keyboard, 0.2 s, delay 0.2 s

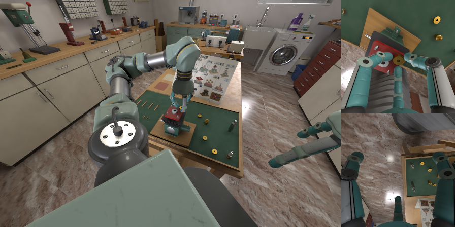R 308 248 101, 0 100 0, -52 0 85, 142, tips 0 -82 147, 71 41 147, -71 41 147. L 52 362 413, 0 100 0, 80 0 59, 29, tips 0 22 147, 20 -11 147, -19 -12 147. Base. Head 59 45. Camera 541, 0 70 71, 100 0 0

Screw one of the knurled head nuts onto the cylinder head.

L> a1 f1 w1 q23 x1
